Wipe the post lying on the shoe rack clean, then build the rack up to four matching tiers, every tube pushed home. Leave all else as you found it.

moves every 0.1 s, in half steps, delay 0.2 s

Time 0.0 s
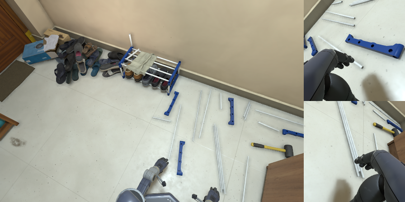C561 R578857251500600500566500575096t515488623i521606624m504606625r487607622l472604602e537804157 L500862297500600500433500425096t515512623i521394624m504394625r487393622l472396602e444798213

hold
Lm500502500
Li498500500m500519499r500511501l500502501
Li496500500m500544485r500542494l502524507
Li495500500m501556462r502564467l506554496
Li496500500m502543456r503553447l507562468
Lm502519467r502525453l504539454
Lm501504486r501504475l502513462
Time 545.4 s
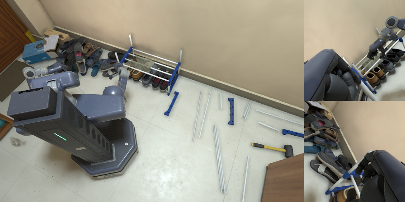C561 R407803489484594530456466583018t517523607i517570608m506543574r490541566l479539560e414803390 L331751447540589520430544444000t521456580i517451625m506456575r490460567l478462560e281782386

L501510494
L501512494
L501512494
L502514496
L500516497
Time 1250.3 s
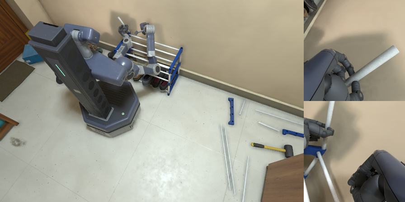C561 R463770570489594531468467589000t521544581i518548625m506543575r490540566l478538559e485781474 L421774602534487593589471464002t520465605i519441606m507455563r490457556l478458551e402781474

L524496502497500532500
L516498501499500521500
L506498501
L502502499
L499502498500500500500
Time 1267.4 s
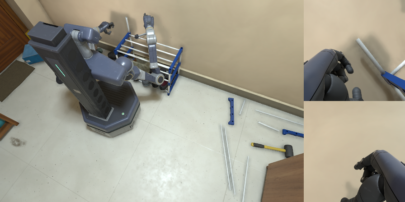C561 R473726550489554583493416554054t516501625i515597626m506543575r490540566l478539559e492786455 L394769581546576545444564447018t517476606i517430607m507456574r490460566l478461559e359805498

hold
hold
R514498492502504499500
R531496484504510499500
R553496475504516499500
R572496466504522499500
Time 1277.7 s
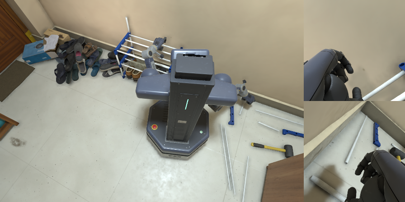C561 R697872443508600501591493460016t517525606i517569607m506543574r490540566l478539560e606808406 L509769528535577554458564436018t517476606i517430607m507456574r490460566l478461559e495805439

R495518496
hold
hold
R500498500
R500500500
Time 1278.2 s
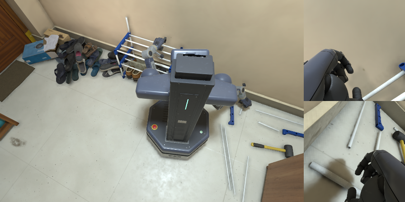C561 R694882441500600501587500451016t517525606i517569607m506543574r490540566l478539560e610807409 L509769528535576554458564436018t517476606i517430607m507456574r490460566l478461559e495805439

R502512499
R506524498
R509540496498500501500
R510550497
R506548498
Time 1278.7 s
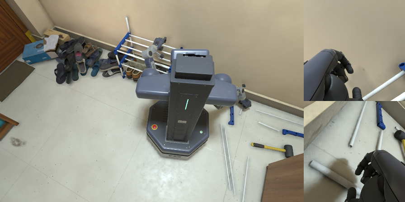C561 R695886441500600500587500451016t517525606i517569607m506543574r490540566l478539560e611806410 L509769528535577554458564436018t517476606i517430607m507456574r490460566l478461559e495805439

R503538500
R501528502
R500518500
hold
Rt500504500i500497501
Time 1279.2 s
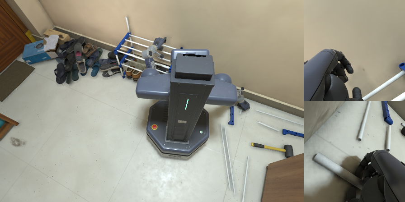C561 R696897441500600500587500452016t517525606i517568607m506543574r490540566l478539560e620802416 L509769528535576554458564436018t517476606i517430607m507456574r490460566l478461559e495805439

Ri500496501
Rt501505500
Ri501496501
Ri500496501
Rt500502501
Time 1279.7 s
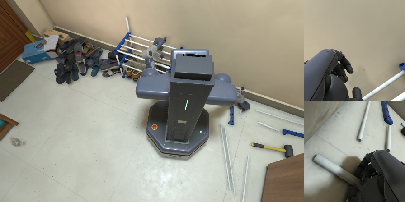C561 R697897441500600500587500451011t517529606i517566607m506543574r490540566l478539560e621801416 L509769528535576554458564436018t517476606i517430607m507456574r490460566l478461559e495805439

Ri500496501
Rt500503500i501495500
hold
Rt500503500i500495500
Rt500503500
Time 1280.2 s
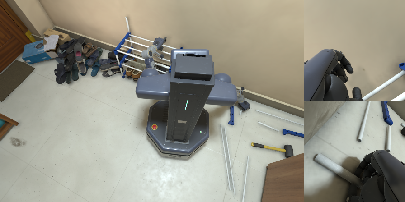C561 R697897441500600500587500451006t517532606i518563607m506543574r490540566l478539560e621801416 L509769528535576554458564436018t517476606i517430607m507456574r490460566l478461559e495805439

Rt501500500i500495500
Rt501505497i501494497m500500499r500500499l501500499
Rt502512493i503487493m500500497r500500497l501500497
Rt502519489i504482489
Rt502517490i503483490m500500497r500500497
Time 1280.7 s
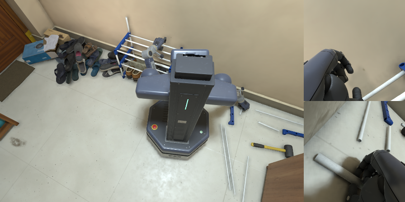C561 R697897441500600500587500451003t518534606i518561607m506543574r490540565l479539559e621801416 L509769528535576554458564436018t517476606i517430607m507456574r490460566l478461559e495805439

Rt502517491i503482491m500500497r500500497l501500498
Rm500500497l501500498
Rm500500497r500500497l500500498
Ri504482490m500500497r500500497l500500498
R495494496
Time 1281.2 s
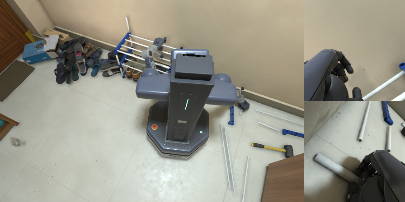C561 R697897441500600500588500452001t518536605i518560607m506543569r490540561l479539555e621801416 L509769528535576554458564436018t517476606i517430607m507456574r490460566l478461559e495805439

R495482496m500500497r500501497l500501498
R497460500 L497498500
R494440502503498500500e462524466 L497496500
R483428508508494501500i504482489m500501498r499501499l500501499e450528460
R472420516515490504500
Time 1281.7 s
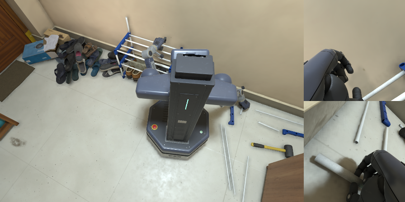C561 R696892441500600500588500452001t518536605i518560607m506543565r491541557l479540552e616804413 L508769528535576554458564436018t517476606i517430607m507456574r490460566l478461559e495805439

R463412521519488506500
R457408523522484506500m500501499r500502499l500501499
R454408525525482506500
R452408526525482506500
R452408526525482506500
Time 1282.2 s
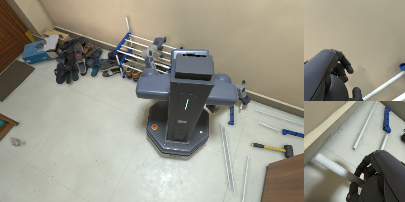C561 R686869446495599516592510463002t518536605i518559607m506545563r490542556l478542551e601810403 L508768528535577554458564436018t517476606i517430607m507456574r490460566l478461559e495805439

R452410526526482508500
R453410528526482508500
R453408528525482506500
R452408526525482506500
R453408528526482508500
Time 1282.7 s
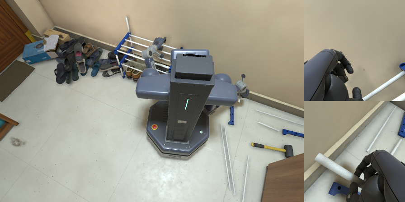C561 R673843454486592537596522482002t518536605i518559607m506545562r490543556l478542551e592811399 L509768528535576554458564436018t517476606i517430607m507456574r490460566l478461559e495805439

R455410527526482508500
R455410527525482506500
R453408528525482506500
R452408529526482508500
R452412529526482508500
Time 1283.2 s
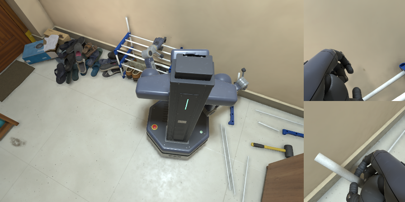C561 R660818462473580554596529504002t518536605i518559607m506545562r490543556l478542551e591811398 L508768528535576554458564436018t517476606i517430607m507456574r490460566l478461559e495805439

R450414530525484506500
R444418532522484506500
R438424534522484506500e523498507
R435428537520486507500e522498506
R435430537519486506500
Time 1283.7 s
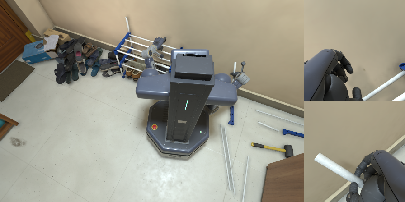C561 R645794471460565565592531525002t518536605i518560607m506545562r490543556l478542551e596811401 L508768528535576554458564436018t517476606i517430607m507456574r490460566l478461559e495805439

R431430538519486506500
R431430538521486504500
R432432539521486504500
R432432539519486506500i504482488
R433430538519486506500
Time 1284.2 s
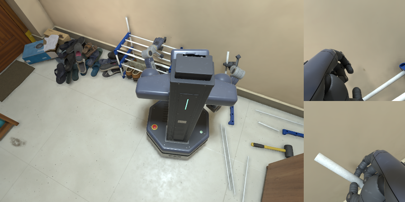C561 R626775482449550570586529542002t518536605i518560607m506545562r490543556l478542551e602810405 L508768528535576554458564436018t517476606i517430607m507456574r490460566l478461559e495805439

R431430538521486504500
R431430538521486504500
R433430538519486506500
R433430538519486506500
R432432539521488504500
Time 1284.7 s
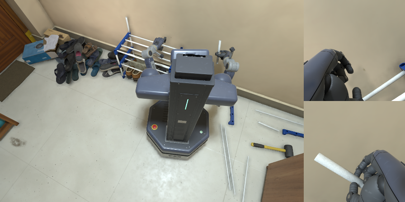C561 R606755493438535570578523558002t518536605i518559607m506545562r490543556l478542551e609806415 L508768528535577554458564436018t517476606i517430607m507456574r490460566l478461559e495805439

R432432539521488504500e513474550
R431430538519486506500
R432430536519486506500
R431430538521488504500
R432430539521488504500
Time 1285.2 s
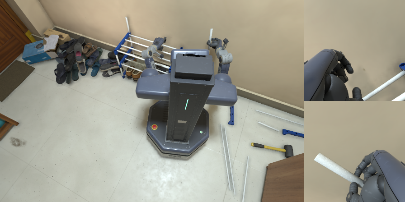C561 R587736504427519566569515571002t518536605i518559607m506545562r490543556l478542551e613799431 L508768528535577554458564436018t517476606i517430607m507456574r490460566l478461559e495805439

R432430539519486506500
R435434537519488506500
R440440533518490504500
R455454524512492503500e491476527
R472470516510494503500e496484515
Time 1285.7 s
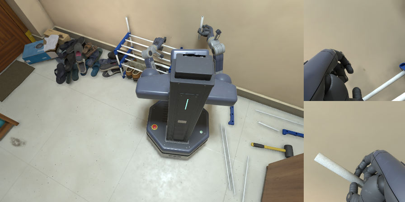C561 R568717515419504559559504581002t518536605i518559607m506545562r490543556l478542551e610789446 L508768528535576554458564436018t517476606i517430607m507456574r490460566l478461559e495805439

R488484507
hold
Rt502516492i504482487
hold
hold
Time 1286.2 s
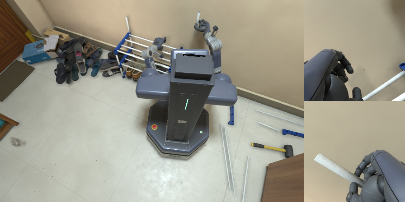C561 R562711518417500556556500583002t518536605i518559607m506545562r490543556l478542551e608785450 L508768528535576554458564436018t517476606i517430607m507456574r490460566l478461559e495805439

hold
hold
L499498498
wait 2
Li500499501
Lt513493503i499492505m499500505r500500501
Lt536476501i500469509m498489532r499500517l501501506
Lt548457490i504443500m497446551r496473548l497492530
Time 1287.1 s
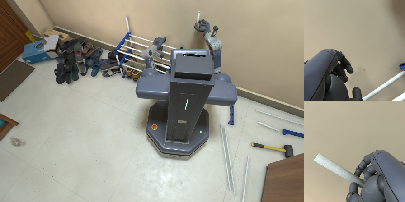C561 R562711518417500556556500583002t518536605i519559607m506545562r490543556l478542551e608785450 L508768528535576554458564436018t517476606i517430608m507456575r490460566l478461559e495805439

Lt538443475i507443490m498403530r493421547l487458544
Lt509441466i508463486m500402496r493401517l479424524
Lt491457472i507484489m501439476r496423488l482428500
Lt490479484i504493494m501487491r499467482l492462489
Lt495497499i499506506m500506505r500490491l499490493
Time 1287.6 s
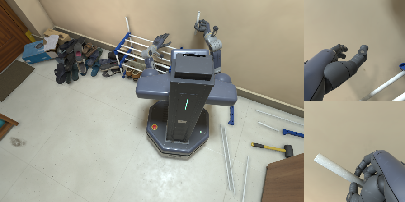C561 R562711518417500556556500583002t518536605i519559607m506545562r490543556l478542551e608785450 L508768528535576554458564436033t569410582i523364604m504358613r483377615l462407603e495805439

Lt498515511i491537524m499546521r501518511l500505503
Lt489530516i491570527m500588500r504571513l507536512
Lt475542510i495579515m502590468r507597481l516569494
Lt467544497i499558501m503559453r506577455l517568467
Lr504533452l507541457
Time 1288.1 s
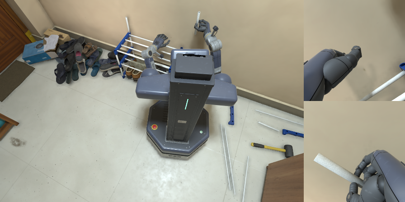C561 R562711518417500556556500583002t518536605i519559607m506545562r490543556l478542551e608785450 L508768528535577554458564436000t553417587i517409628m504420622r485405620l463405602e495805439

Lt486515495
Lt494504496i501505498m500502493
Lt497502499i501504499m500500495r500500497l501500497
Lt498502499m500500496 B497505503
Lt498503500i500501500 B491515508
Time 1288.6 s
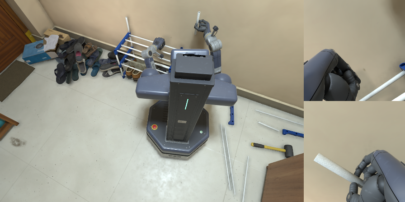C561 R562711518417500556556500583002t518536605i519559607m506545562r490543556l478542551e608785450 L508768528535576554458564436000t523453581i517453624m506457577r490460568l477461561e495805439

Li500499500 B485525514
B479534519
B474541524
B470547527
Li499498501 B467551530
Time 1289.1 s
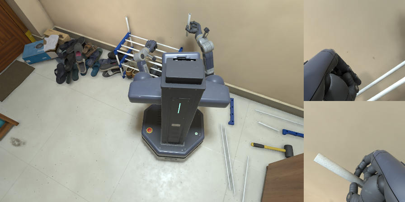C561 R543711513415500552552500585002t518536605i519559607m506545562r490543556l478542551e595785448 L488768520532577556461564434000t521456581i518454624m506456574r490460566l477462560e482805433

Li499498501 B466553532
B466553532
B466552531
B468549529
B472545526
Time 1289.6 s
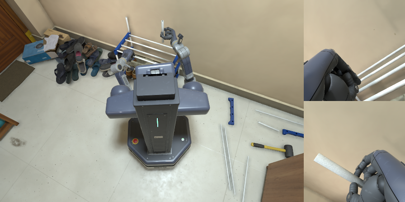C561 R497711498409500542542500591002t518536605i519559607m506545562r490543556l478542551e557785440 L442768499525576559470564430000t521456581i517453624m506456574r490460566l477462560e447805412

B477538522
B482529517
B487520511
B494510506
B503503504
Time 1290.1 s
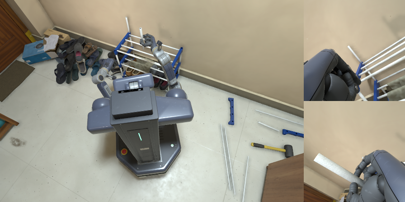C561 R465711483406500534534500594002t518536605i519559607m506545562r490543556l478542551e528786430 L410768479520576561476565428000t521456581i517453624m506456574r490460566l477462560e421805391

B517501508
B532502515
B544503522
B552504525
B553505526
